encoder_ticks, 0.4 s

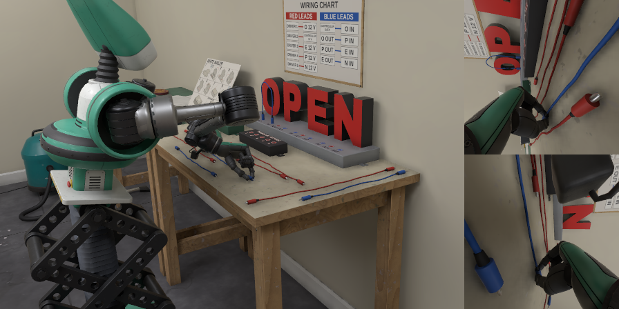R joints 106 18 -117 116 40 -106 77, 471 -91 12, 17 -69 -70, 98 20 5, 0, tips 14 36 124, 16 59 125, 7 44 64, -10 43 57, -21 41 52. L joints 91 47 -102 120 28 -114 68, 472 262 14, -11 70 -70, -98 -19 -4, 0, tips 15 -38 124, 17 -59 127, 7 -45 63, -10 -43 56, -22 -42 51. Torso joints 177. Base. Camera -211 -1423 578, 40 86 -31, 89 -44 -6
3260,2249,718,3371,2501,844,2923,0,14,36,124,16,59,125,7,44,64,-10,43,57,-21,41,52,3087,2586,887,3419,2363,756,2818,0,15,-38,124,17,-59,127,7,-45,63,-10,-43,56,-22,-42,51,177,0,0,2048

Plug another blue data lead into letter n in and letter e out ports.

3260,2249,718,3371,2500,845,2923,0,15,48,120,18,47,121,6,45,63,-10,43,57,-21,41,51,3084,2588,886,3418,2368,762,2817,0,17,-51,119,19,-40,119,7,-45,63,-10,-43,56,-22,-42,50,176,0,0,2048
